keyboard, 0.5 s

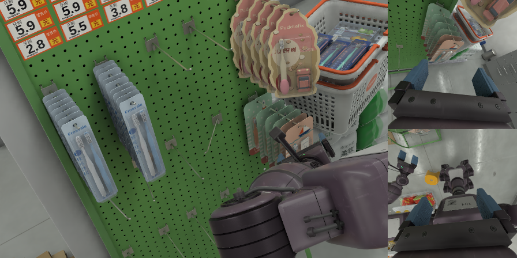R 401 366 847, 0 100 0, 86 0 52, 94. L 118 777 780, 7 39 92, 92 -38 10, 94. Camera 1721, -12 64 76, 98 18 0

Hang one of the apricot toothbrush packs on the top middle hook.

L> d27 f94 w37 i11 q19 j16
